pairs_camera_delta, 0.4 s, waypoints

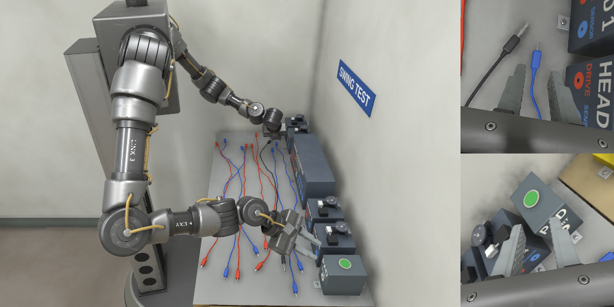R 226 259 785, 82 54 19, -42 80 -44, 29. L 229 -77 1453, 21 36 91, 98 -7 -20, 26. Base. Camera 1590, -3 -83 -56

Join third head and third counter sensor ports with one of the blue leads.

R: position x=-27 y=+45 z=+47 rotation rx=+1.8 ry=-2.0 rz=+12.9 | L: position x=+0 y=+0 z=+0 rotation rx=-0.2 ry=+0.3 rz=+0.4 | base forward=+0 left=+0 turn_left=+0.0
